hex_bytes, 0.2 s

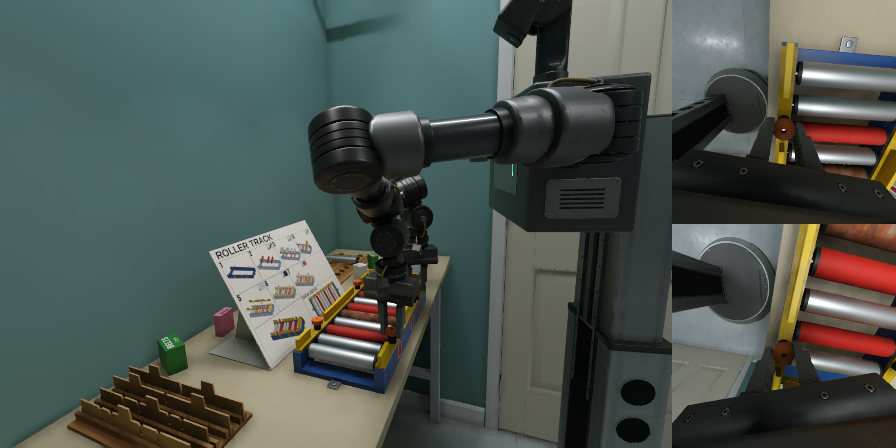R 219 369 937, 0 100 0, -100 0 0, 27. L 106 367 685, 0 100 0, -84 0 55, 26. Base. Camera 452, -1 18 98, 100 5 0

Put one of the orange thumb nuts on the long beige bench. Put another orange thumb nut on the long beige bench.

7FE7F67FF8097FC247CDC7FF7FA7FD7FB7F724FCCC800800800
